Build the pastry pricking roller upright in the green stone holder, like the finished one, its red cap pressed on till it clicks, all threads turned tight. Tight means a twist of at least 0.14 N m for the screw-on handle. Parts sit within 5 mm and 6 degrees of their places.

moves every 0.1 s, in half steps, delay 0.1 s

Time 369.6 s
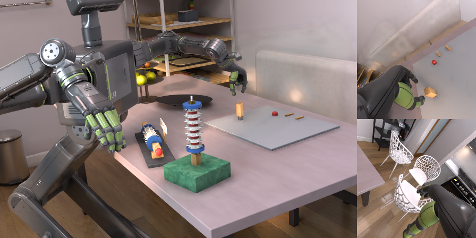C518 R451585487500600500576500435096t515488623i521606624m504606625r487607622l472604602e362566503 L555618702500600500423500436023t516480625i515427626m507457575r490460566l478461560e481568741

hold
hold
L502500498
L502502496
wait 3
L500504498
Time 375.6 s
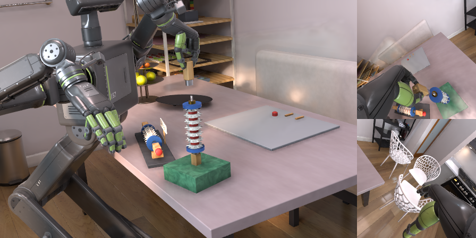C518 R452585486500600500576500436096t515488623i521606624m504606625r487607622l472604602e362566503 L503560570500600500423500436009t515470624i515437625m507455563r490457556l478458551e491512630

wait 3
L500498504
hold
L500498504
hold
hold
L502500502
L502504500500498500500
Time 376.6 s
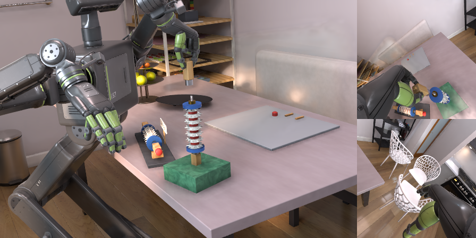C518 R451585486500600500576500435096t515488623i521606624m504606625r487607622l472604602e362566503 L503560570500600500423500436009t515470624i515437625m507455563r490457556l478458551e491512630

L504508498
L502508498
L502508498
L502508498
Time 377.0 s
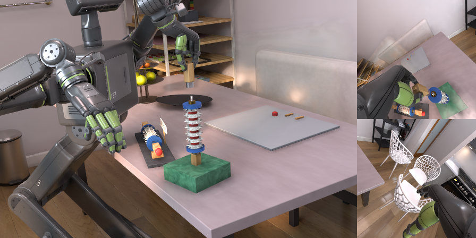C518 R451585486500600500576500435096t515488623i521606624m504606625r487607622l472604602e362566503 L503562569500600500424500435009t515470624i515437625m507455563r490457556l478458551e491513629

L502508498500498500500
L502508500
L502508500
L502508500
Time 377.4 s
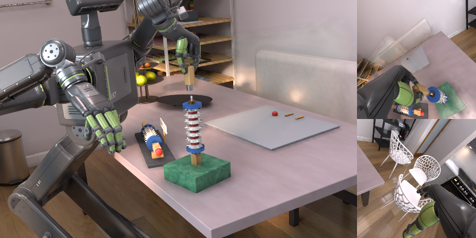C518 R451585486500600500576500435096t515488623i521606624m504606625r487607622l472604602e362566503 L503564569500600500424500434009t515470624i515437625m507455563r490457556l478458551e491514628

L502508500
L502510500
L502510500
L500508502
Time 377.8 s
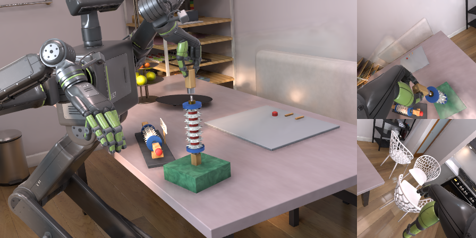C518 R451585486500600500576500436096t515488623i521606624m504606625r487607622l472604602e362566503 L504566568500600500424500434009t515470624i515437625m507455563r490457556l478458551e492515627

L500508502
L500508502
L502508502e508510495
L500508504e512516495
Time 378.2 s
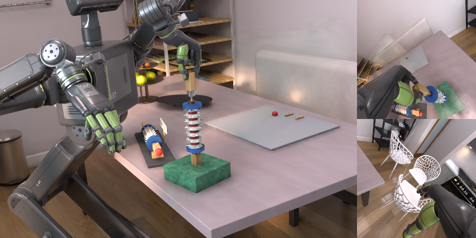C518 R451585486500600500576500436096t515488623i521606624m504606625r487607622l472604602e362566503 L504568568500600500424500435009t515470624i515437625m507455563r490457556l478458551e493516627

L500506504e510514495
L500504502
L502504502
L502504502
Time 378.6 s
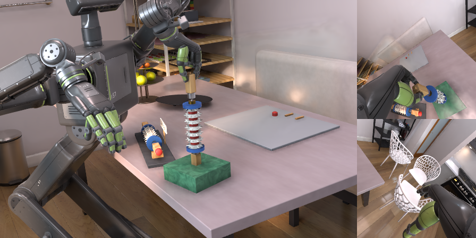C518 R452585486500600500576500436096t515488623i521606624m504606625r487607622l472604602e362566503 L504569568500600500424500435009t515470624i515437625m507455563r490457556l478458551e495518627

L500504502
L500504504
L500498502
hold
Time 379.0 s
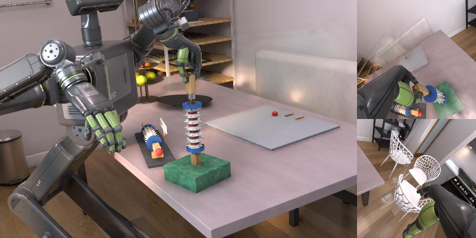C518 R451585486500600500576500435096t515488623i521606624m504606625r487607622l472604602e362566503 L504570568500600500425500434009t515470624i515437625m507455563r490457556l478458551e495518627

hold
Lt503482494i502515495l500500499
hold
hold
L502498504500510500500
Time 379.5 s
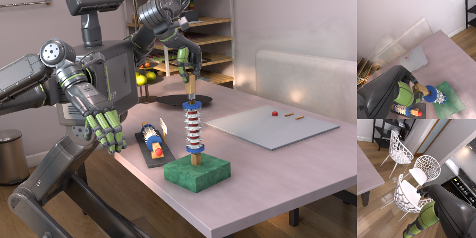C518 R451585486500600500576500435096t515488623i521606624m504606625r487607622l472604602e362566503 L504570568500600500424500435009t516470624i515437625m507455563r490457556l478458551e495518627

L502498504500526500500
L502500502498556500500
L500500502498586500500t500484495
L500500502500606502500e543496573
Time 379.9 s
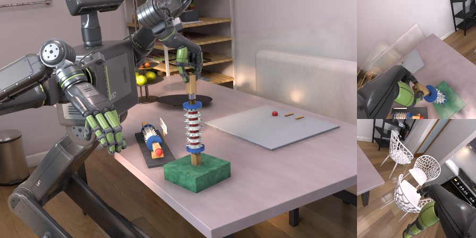C518 R451585486500600500576500435096t515488623i521606624m504606625r487607622l472604602e362566503 L504570568500600500412500452009t518470624i515436625m507455563r490457556l478458551e497517631

L500500502500614502500
L500500502498616500500
L500500500498616500500e561544584
L500500500500616502500
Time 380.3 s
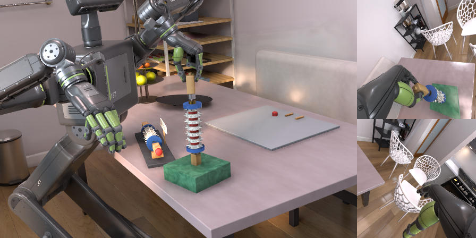C518 R451585486500600500576500436096t515488623i521606624m504606625r487607622l472604602e362566503 L504570568500600500405500531009t518470624i515436625m507455563r490457556l478458551e509519648

L500500502500616502500
L500500502498612502500t499484495i503517495e547576549
L500500500498608502500
L500498500498606502500
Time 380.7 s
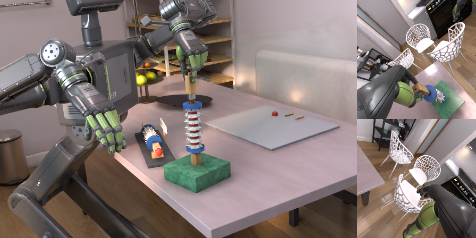C518 R452585486500600500576500435096t515488623i521606624m504606625r487607622l472604602e362566503 L504570568500600501460499592009t518470624i515436625m507455563r490457556l478458551e520533662

L500498500498606500500
L500500502498608500500
L500500502500612500500
L500498502500598500500t498484495
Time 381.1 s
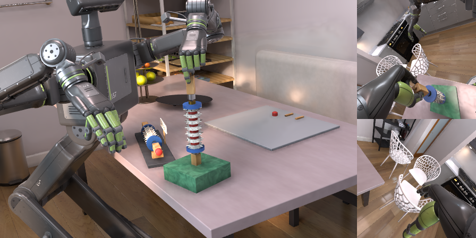C518 R452585486500600500576500436096t515488623i521606624m504606625r487607622l472604602e362566503 L504570568500600500536500593009t517470624i515436625m507455563r490457556l478458551e526549659

L498498502498570500500t498485495
L498500504498534500500t499493498i501508498
L500500504500500500500t501500500i500499500
L502498504502460498500t501502500i500497500
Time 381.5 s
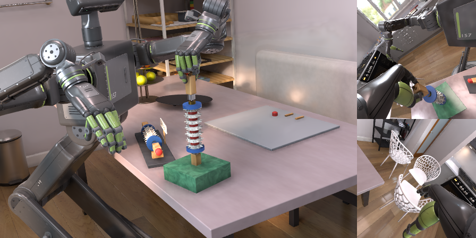C518 R452585486500600500576500435096t515488623i521606624m504606625r487607622l472604602e362566503 L503570567500600500578501563009t516470624i515436626m507455563r490457556l478458551e525555648

L502498502502424498500t501504500i500496500
L500498502500404500500t501509500i500491500m500501503r500502502l501501502e504460566
L498498504500396500500t500509500m500501507r500501503l500501503
L498498504500394500500t499505500i500496500m499501509r500502506l501502506e481420545
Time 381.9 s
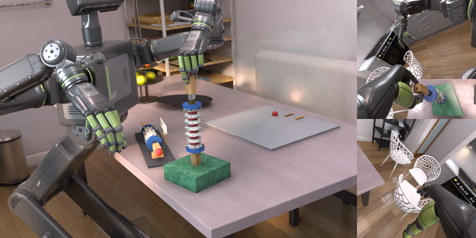C518 R452585486500600500576500436096t515488623i521606624m504606625r487607622l472604602e362566503 L504570568500600501532499595020t517477624i515429626m507456564r490458557l478459552e525547660

L498498502500394500500r500501504l500501504
L500498502500394500500t499499500m500500504
L500498502500392500500t499499500m500500502r500500502l500500502
L502498502500390500500m500500502e449420451
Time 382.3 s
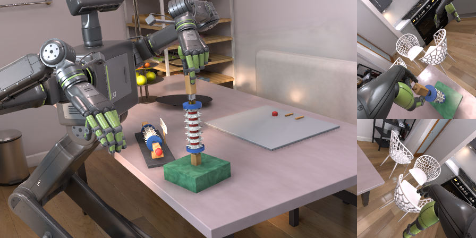C518 R451585486500600500576500435096t515488623i521606624m504606625r487607622l472604602e362566503 L504570568500600501456499590023t516480624i515426626m506457573r490459562l478461556e518530661

L502498502500386500500r500500502
L502498502500384500500r500500502l501500502
L500498502500382500500r500500502e434456410
L500498504500382500500t500493500i500508500r500501502
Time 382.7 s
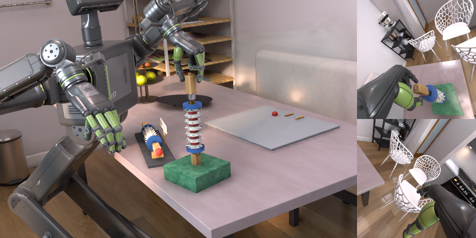C518 R451585486500600500576500435096t515488623i521606624m504606625r487607622l472604602e362566503 L504570568500600500407500538023t515480624i515426626m506457574r490459564l478461558e509519650

L500498504502384500500t500498500i500503499
L500500502502392500500t500492499i500509498m500499499r500500499l500500499e449504415
L500500502500416500500t501486497i502514496m500500497r500500497l500500497
L500500502500446500500t501483496i502516496m500500497l501500497
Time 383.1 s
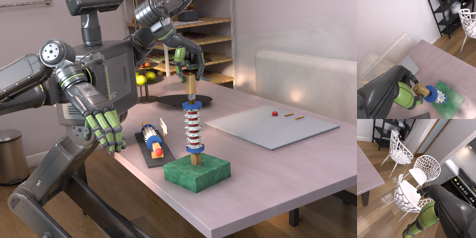C518 R451585486500600500576500435096t515488623i521606624m504606625r487607622l472604602e362566503 L504570568500600500414500449013t515474624i516434624m506457573r490460565l479461559e496516629

L500500504500474500500m500500497r500500497
Lt502486496i501512496m500500497r500500497l501499498
Lt503486496i501513496m500500497l500500498
Lm500500497r500500497l500500498
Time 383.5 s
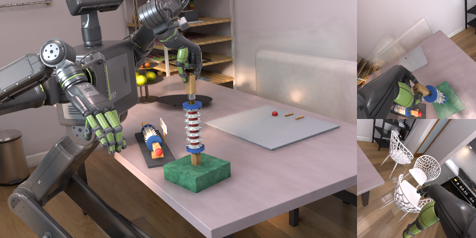C518 R452585486500600500576500436096t515488623i521606624m504606625r487607622l472604602e362566503 L504570568500600500424500435009t514471623i516437624m506457570r490460562l479460556e495517627

L502498502500502500500m500500497l500500498
L502498502500512500500t503486496m500500497r500499497l500499498
L500500502500528502500
L500500502500560502500m500499498l500499498
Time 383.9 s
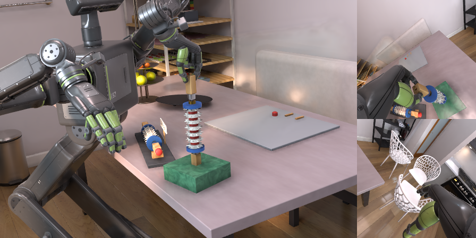C518 R451585486500600500576500436096t515488623i521606624m504606625r487607622l472604602e362566503 L504570568500600500420500440009t515471624i515437624m506457565r490459558l479460553e496517629

L502500502500590500500m500499498r500499499e530488560
L502500502498608500500
L500500502498614502500
L500500502500616502500m500499499r499499499l500499500e561530586
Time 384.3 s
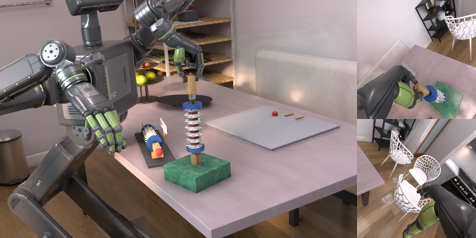C518 R451585486500600500576500436096t515488623i521606624m504606625r487607622l472604602e362566503 L504570568500600500400500492010t516471624i515437624m506456563r490458557l478459551e502515640

L500500500500618500500
L500500500498618500500
L500500502498616502500e556572566
L500500502498610502500
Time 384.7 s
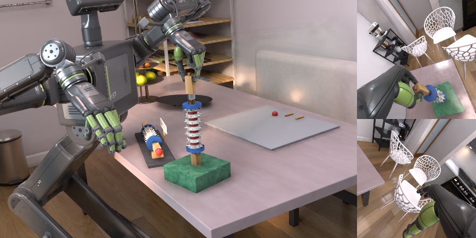C518 R451585486500600500576500436096t515488623i521606624m504606625r487607622l472604602e362566503 L504570568500600501437500578010t516471624i515437624m506455562r490458556l478458551e518529661

L500500500498604500500
L500500500498604500500
L500500502500606500500
L500500502500608500500
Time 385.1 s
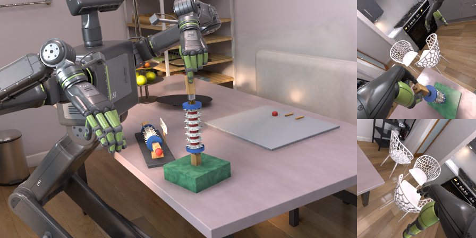C518 R452585486500600500576500435096t515488623i521606624m504606625r487607622l472604602e362566503 L504570568500600500500500600010t516471624i515437624m506455562r490458556l478458551e524541663

L500500502500612500500t499486496r500499499
L500498502498598500500
L498498502498572502500
L498498502500534500500t500494499i501506499
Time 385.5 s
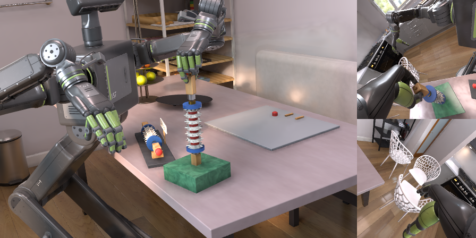C518 R452585486500600500576500435096t515488623i521606624m504606625r487607622l472604602e362566503 L504570568500600500570500572010t515471624i515437624m506455562r490457556l478458551e525553651

L500498504500500498500t501500500i500499500r500501500
L500500504500460498500t501502500i500498500
L500500504500424500500t501504500i500496500e508476557
L502498504500402500500t501507500i500494500m500501503r500501502l500501502
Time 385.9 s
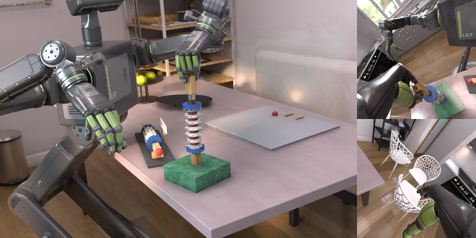C518 R452585486500600500576500436096t515488623i521606624m504606625r487607622l472604602e362566503 L503570568500600500572500569012t515472624i515435625m506455562r490458556l478458551e525554650

L500496502500394500500t500506500i500494500m500502507r500501504l500501503e492436564
L498498502500394500500i500496501m500502507l501502505
L498498502500398500500i500498501m500501507r500501506l500501503
L500498502500398500500t499501501i500499501m500500505l500500503e466418500
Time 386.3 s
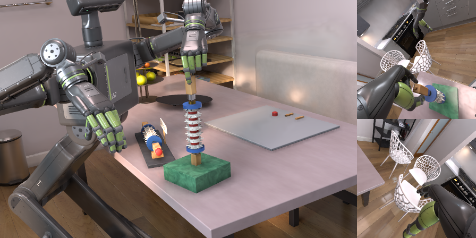C518 R452585486500600500576500436096t515488623i521606624m504606625r487607622l472604602e362566503 L504570568500600501496499600021t516479624i515428625m506457569r490459560l478460555e522538663

L502498502500392500500i500499500r500501505l500500502
L500498502500388500500r500500502
L500498502500386500500m500500501r500500502l501500501e440426432
L502498502500384500500l501500501
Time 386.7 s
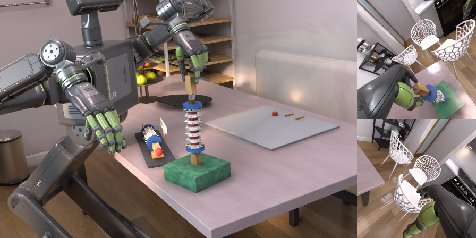C518 R451585486500600500576500435096t515488623i521606624m504606625r487607622l472604602e362566503 L504570568500600501426500568023t515480625i515427625m506457573r490460565l478460558e512521655

L502498502500382500500e432452409
L500500504500380500500t500494500i500506500l500501502
L500498504502382500500i500511500l500501501
L500498502502388500500t500494500i500507500
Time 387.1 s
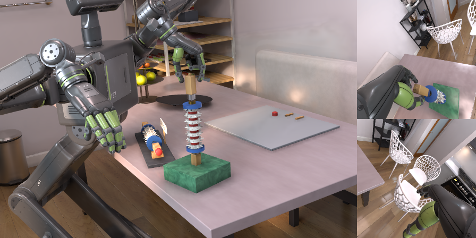C518 R451585486500600500576500435096t515488623i521606624m504606625r487607622l472604602e362566503 L504570568500600499400500498021t515479625i515428625m507457574r490460566l479460559e502514641

L500498502500412500500t500499500i500506500e460510433
L500500504500442500500t500494498i500505498r500500499
L500500504500472500500t501486496i502512496m500500497r500500497l501500498
Lt502480494i503516494
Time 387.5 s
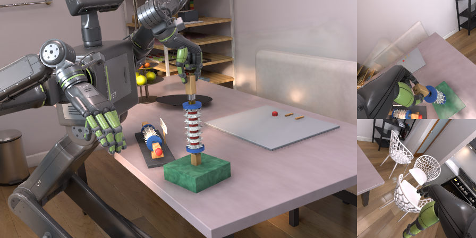C518 R451585486500600500576500436096t515488623i521606624m504606625r487607622l472604602e362566503 L504570568501600500421500438012t515474625i515437625m507457574r490460566l478461559e494516628

Lt502482495m500500497r500500497l501499497
L500498502500500502500t501484496i502516495m500500497r500500497
Lm500500497r500500497l501500498
Lm500500497r500500497l500500498
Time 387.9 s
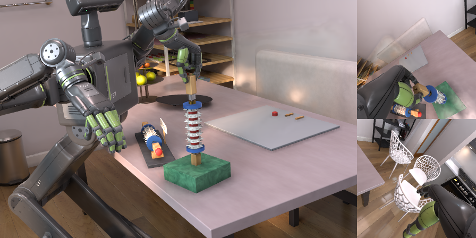C518 R452585486500600500576500436096t515488623i521606624m504606625r487607622l472604602e362566503 L504570568500600500424500435009t515471624i516438625m507457570r490460562l479460556e494516627

hold
L500498502500504500500t502483495m500500497r500499497l500500498
L500500502500514500500
L502500502500534500500m500500497r500499498l500499498
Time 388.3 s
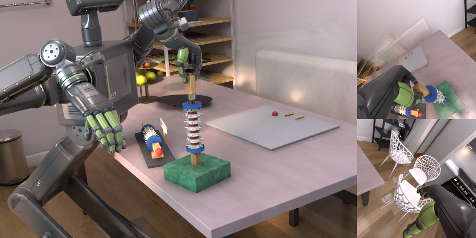C518 R451585486500600500576500435096t515488623i521606624m504606625r487607622l472604602e362566503 L504570568500600500423500437009t515472624i515438625m507457566r490460559l479460554e494516628

L502500502498568500500
L502500502498596500500m500499498r500499498e536488566
L502500504500612500500
L500500502500618502500m500499499r499499499l500499499
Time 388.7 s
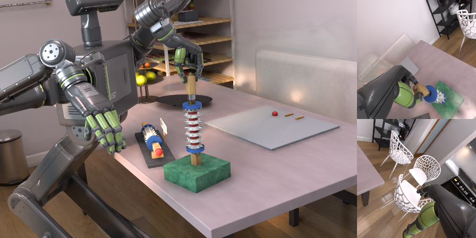C518 R451585486500600500576500436096t515488623i521606624m504606625r487607622l472604602e362566503 L504570568500600500403500476009t515471624i515438625m507456564r490459557l478459552e499514636

L498500500500618502500e563534588
L500500500498618500500
L500500502498616500500
L500500502498612502500e554572560
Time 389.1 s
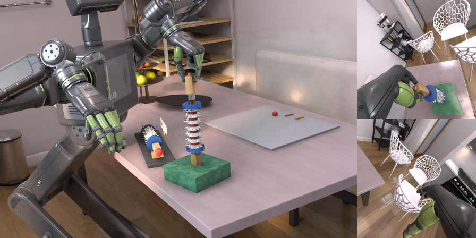C518 R451585486500600500576500435096t515488623i521606624m504606625r487607622l472604602e362566503 L504570568500600501419500559010t515471624i515438625m507455563r490458556l478458551e512521655

L500500502500608502500
L500500500500604502500
L500500500498604502500e535588488
L500498502498604500500
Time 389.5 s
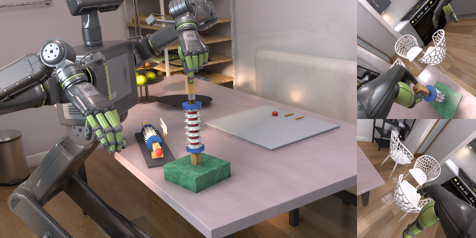C518 R452585486500600500576500436096t515488623i521606624m504606625r487607622l472604602e362566503 L503570568500600501486499599010t515471624i515438625m507455563r490458556l478458551e522537663

L502500502498608500500
L500500502500614500500
L498498502498600500500
L498498502498572500500t501484495i503515495r500499500
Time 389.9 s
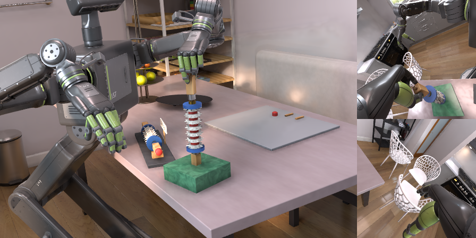C518 R452585486500600500576500435096t515488623i521606624m504606625r487607622l472604602e362566503 L503570568500600501568500573010t516471624i515438625m507455563r490458556l478458551e525553649

Lt500492498i501507498
L500498504500498498500t500501500i500499500r500501500
L500498504500460498500t500502500i499498500r500501500e506484532
L500500504502424500500t500504500i500496500
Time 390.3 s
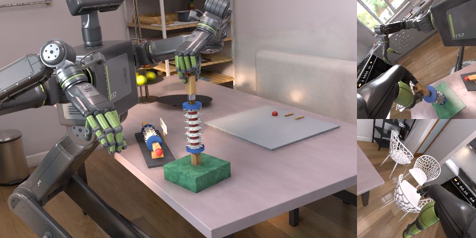C518 R452585486500600500576500435096t515488623i521606624m504606625r487607622l472604602e362566503 L503570567500600500581500558011t515472624i515437625m507455563r490458556l478458551e524554647

L500498504500402500500t500508500i500491500m500500502r500501502l500501502
L500498502500396500500m500501507r500501503l501502503e494440566
L500498502500396500500t500504500m500502508r500501507l501502506
L500498502500396500500m499501507l500500504
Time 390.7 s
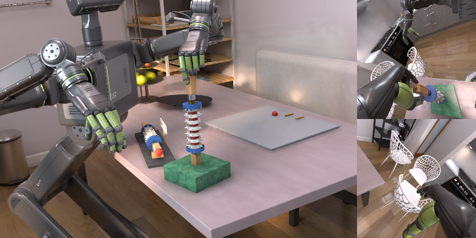C518 R452585486500600500576500436096t515488623i521606624m504606625r487607622l472604602e362566503 L504571568500600501530499595022t515479624i515429625m507456566r490459558l478459553e525546660

L498498502500396500500m499500505r500500504l500500503e466416506
L500498502500394500500t500499500r500500502l500500502
L502498502500392500500r500500502
L502498502500388500500r500500502e440424438
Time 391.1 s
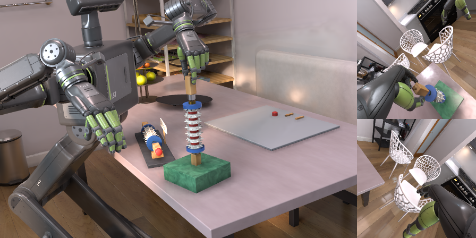C518 R452585486500600500576500435096t515488623i521606624m504606625r487607622l472604602e362566503 L504571568500600501455499589023t515480624i515427625m506457573r490460564l478460558e518529662

L502498502500384500500l501500501
L500498502500380500500
L500498502500380500500t500497500i500503500l501501501
L500498504502380500500t500495500i500507500
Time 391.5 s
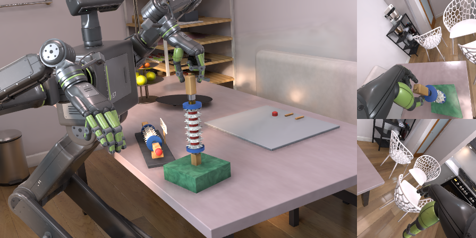C518 R451585486500600500576500435096t515488623i521606624m504606625r487607622l472604602e362566503 L504570568500600500403500526023t515479624i515427625m506457574r490460566l479460559e505516648

L500500504502382500500t500495499i500505499r500500499l500500499
L500500502500404500500t500496500i500504500r500500501l500499500
L500500502500436500500t500497500i500503500r500500501l500500501
L500500504500466500500l500500501
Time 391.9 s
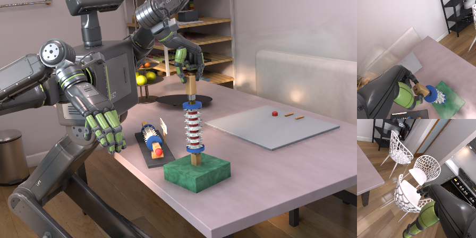C518 R451585486500600500576500435096t515488623i521606624m504606625r487607622l472604602e362566503 L504570568500600500415500447015t515474624i516432625m506457574r490460566l479461559e495516630

Lt500497500i500504500
Lt500496500r500500499
Lt499500500i499500500
Lt500494498i500506498m500500499r500500498l500500499
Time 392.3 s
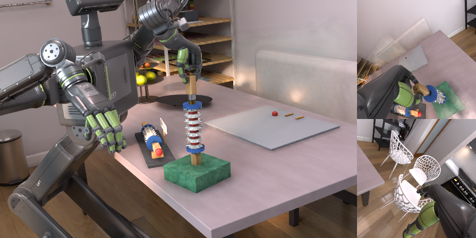C518 R452585486500600500576500436096t515488623i521606624m504606625r487607622l472604602e362566503 L504570568500600500424500435011t515472624i516435625m506457574r490460566l478461560e494517627

L502498502500508500500t501488496i502512496m500500497r500500497l501500497
L502498502500520500500t501484495i502515495r500500497
L502498502500550502500t501486496m500500497r500500497l501499497
L500498502500582502500t501486496m500500497r500500497e525484554
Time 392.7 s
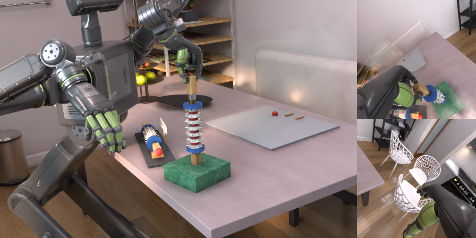C518 R451585486500600500576500436096t515488623i521606624m504606625r487607622l472604602e362566503 L504571568500600500417500444009t516470623i515436625m506457571r490460563l479461557e495516628

L500498502498604500500m500500497r500500497l500500498
L500498502498612500500m500500497r500500497l500500498
L500498502500614500500m500500497l500500498
L500498502500616502500m500500497r500499497l500499498e561538586
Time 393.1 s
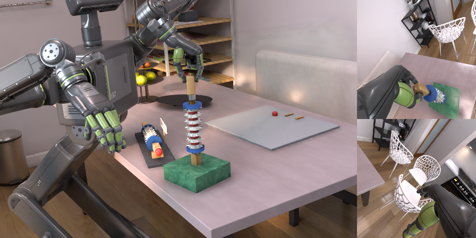C518 R451585486500600500576500436096t515488623i521606624m504606625r487607622l472604602e362566503 L504571568500600500404500527009t516470624i515437624m506457567r490460559l479460554e507517647

L500498500498618502500
L500498500498616502500t500485496m500499498l500499498
L500498502498610500500e551574551
L500498502498606500500m500499498r500499499
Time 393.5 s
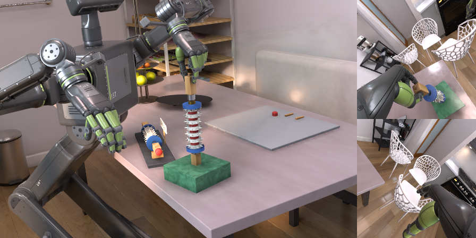C518 R452585486500600500576500436096t515488623i521606624m504606625r487607622l472604602e362566503 L504571568500600501448499585009t516470624i515436624m506456564r490459557l478459552e517527660

L498498500498604500500
L500498500500604500500
L500498502500606500500r499499499
L500498502498612500500
